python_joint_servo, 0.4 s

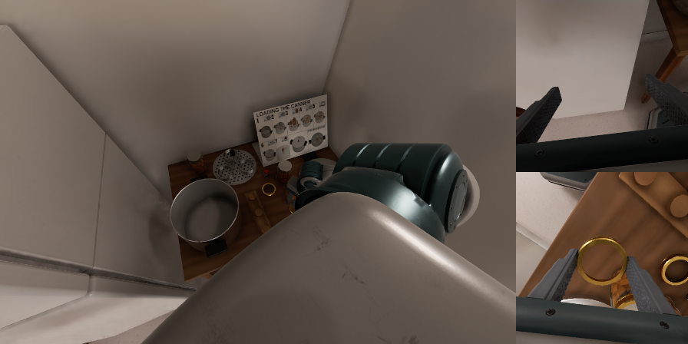R joints -37 49 -2 132 36 -83 117, 222 -406 869, 1 0 -100, 100 9 1, 72. L joints -28 -2 43 130 53 -83 124, 314 373 921, 61 -27 -74, -40 -92 0, 128. Torso joints 921. Base. Head -44 56. Camera 100 -51 1634, 40 -39 -83, -70 -71 0
right.servo_j([-0.641, 0.864, -0.038, 2.302, 0.628, -1.448, 2.037])
right.gripper.move(0.072)
left.servo_j([-0.485, -0.042, 0.755, 2.269, 0.923, -1.453, 2.169])
left.gripper.move(0.128)
torso.move(0.921)
base.move(0.000, 0.000, 0.000)
head.move(-0.775, 0.974)

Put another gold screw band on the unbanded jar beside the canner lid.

right.servo_j([-0.607, 1.271, -0.022, 2.323, 0.927, -1.305, 1.406])
right.gripper.move(0.062)
